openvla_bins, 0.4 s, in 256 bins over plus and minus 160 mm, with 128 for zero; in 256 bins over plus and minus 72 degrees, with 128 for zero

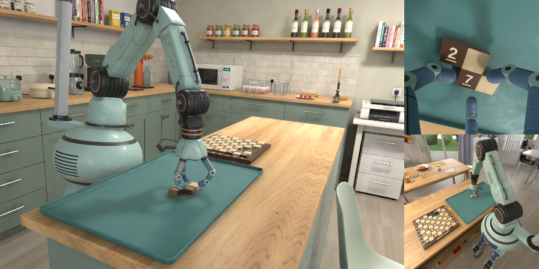R -36 153 921, -4 97 23, 58 -17 80, 46, tips 0 -32 133, 27 16 133, -27 15 133. Base. Camera 1245, 5 -97 -24

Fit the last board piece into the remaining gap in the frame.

128 134 130 128 128 128 84 128 128 128 128 128 128 128 128 128 128 128 128
